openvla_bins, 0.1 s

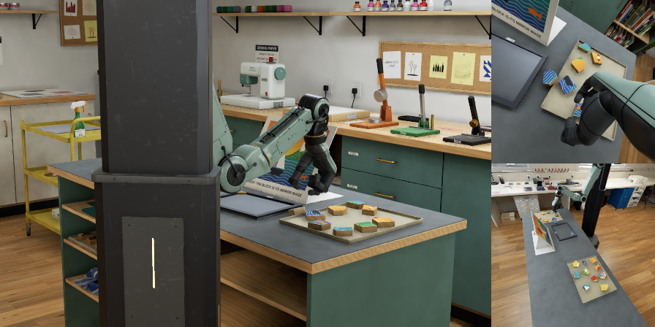R 168 86 2090, -43 90 3, 72 32 62, 24, tips 22 26 129, 22 86 131, 8 52 90, -13 48 80. Base. Camera 599, 0 -98 -20

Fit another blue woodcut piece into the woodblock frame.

127 130 134 128 137 122 64 128 128 128 128 128 128 128 128 128 128 128 128 128 128 128
